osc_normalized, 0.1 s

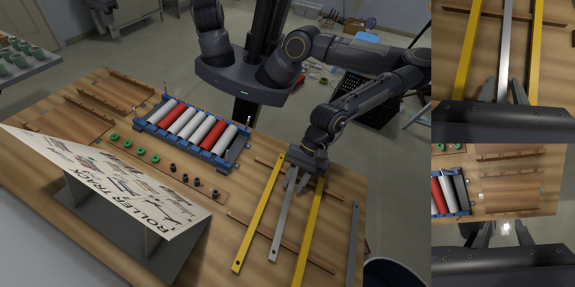R 423 -382 1063, 0 0 -100, 3 -100 0, 45. L 494 374 831, 50 3 -87, 7 -100 1, 32. Camera 878 279 1372, -57 -27 -77, -50 86 7

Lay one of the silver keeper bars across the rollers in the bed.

[0.000, 0.000, 0.000, 0.000, 0.000, 0.000, 0.18, 0.002, 0.000, -0.003, 0.000, 0.000, 0.000, 0.42]
